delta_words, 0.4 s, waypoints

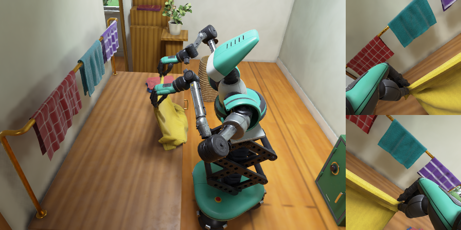R -51 662 1301, -35 94 2, -93 -35 5, 0, tips 14 38 125, 23 50 126, 2 48 126, -13 47 121, -28 49 109. L -65 664 1007, -33 94 2, 94 33 -5, 0, tips 14 -39 125, 24 -50 126, 4 -51 126, -12 -47 122, -27 -48 109. Base. Camera 1737, 1 59 81, 100 -2 0

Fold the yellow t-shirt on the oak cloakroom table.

R left 43 down 34 away 5 tipright 1t505531485i496481491m503491495r500500500l500500500 L left 43 down 33 away 5 tipright 1t504466484i495517492m501510495r500500500l500500500 B500500500
